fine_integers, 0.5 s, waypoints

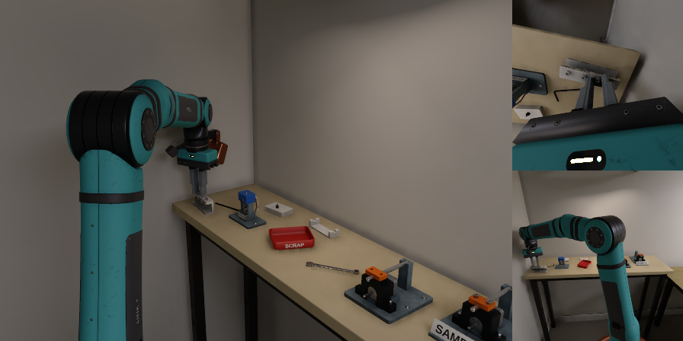R 755 14 52, 0 -1 -100, 41 91 0, 16. Camera -504 -324 526, 94 13 -31, 13 -99 -1
75512,1368,5166,6653,30668,-85,1637

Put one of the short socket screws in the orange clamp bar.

75473,1319,6722,6652,30666,-85,37
